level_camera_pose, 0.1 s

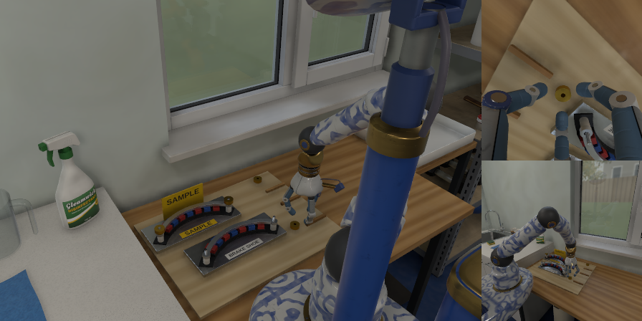R 196 830 978, 0 100 0, -73 0 -69, 43, tips 0 -30 146, 26 15 147, -26 15 146. Base. Camera 905, 1 55 83, 100 -1 0
R549707495500600500427500431043t500500500i500500500m500500500 B500500500

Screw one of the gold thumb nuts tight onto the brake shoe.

R548708495500600500427500431044
